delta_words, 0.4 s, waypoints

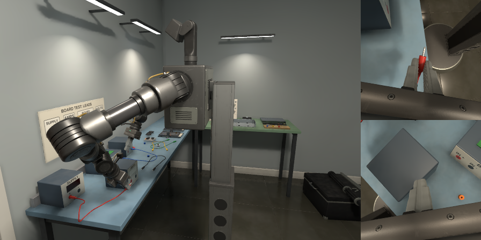R -324 450 1208, -36 87 -34, -69 0 72, 0. L -260 533 921, 30 82 48, 85 0 -52, 11. Base. Camera 630, 0 22 97, 100 1 0

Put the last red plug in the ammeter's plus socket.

R left 23 down 22 near 68 tipnear 1 ccw 3 tipleft 2 open 1 L right 21 up 1 away 40 tipaway 4 ccw 32 tipright 1 close 11 B500500500
